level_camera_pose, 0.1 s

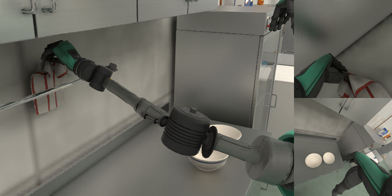R 457 122 1035, 0 100 0, -25 0 97, 96, tips 15 -12 123, 21 106 124, 4 106 125, -13 107 122, -28 104 102. L -317 209 998, -82 32 48, 27 95 -17, 0, tips 14 -41 124, 22 -53 126, 3 -52 126, -12 -47 122, -28 -49 109. Camera 1548, 0 33 94, 100 0 0
R614530509500600500475500597096t500500500i500500500m500500500r500500500l500500500 L421552500418532548527595483000t500500500i500500500m500500500r500500500l500500500

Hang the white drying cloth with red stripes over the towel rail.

L428556496424546545539589476000t507462478i497526488m502513493
